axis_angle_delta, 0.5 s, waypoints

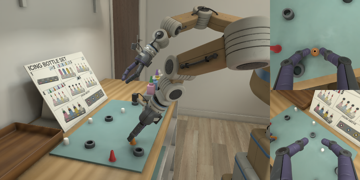R 643 -87 184, 61 35 -71, 49 -87 0, 31, tips 0 -24 146, 0 23 147. L 580 143 40, 51 -19 -84, -34 -94 0, 21, tips 0 19 146, 0 -19 147. Base. Camera 490 811 425, 12 -94 -30, -99 -13 0

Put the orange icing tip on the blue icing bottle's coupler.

right position: 0.0 -0.1 0.0; rotation: -0.58 0.65 -0.48 0.3; gripper: 3.0; thumb: 0.0 0.1 0.0; index: 0.0 0.0 0.0
left position: 0.0 0.0 -1.5; rotation: 0.93 0.20 0.30 0.5; gripper: 0.0; thumb: 0.0 -0.5 -0.1; index: 0.0 0.6 -0.2
base: 0.0 0.0 0.0
